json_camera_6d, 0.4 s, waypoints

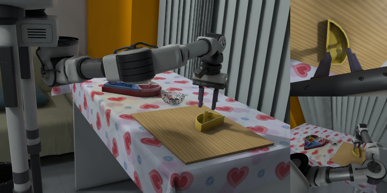R 224 31 1131, -5 95 31, -90 -17 40, 37. Base. Camera 456, 4 -95 -31
{"arm": {"position": [0.224, 0.031, 1.131], "rotation": [-0.437, 0.258, -0.862, -0.898, -0.174, 0.404], "gripper": 0.037}, "base": [0.000, 0.000, 0.000]}

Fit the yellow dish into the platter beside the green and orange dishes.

{"arm": {"position": [0.221, 0.056, 1.140], "rotation": [-0.437, 0.261, -0.861, -0.898, -0.175, 0.403], "gripper": 0.037}, "base": [0.000, 0.000, 0.000]}
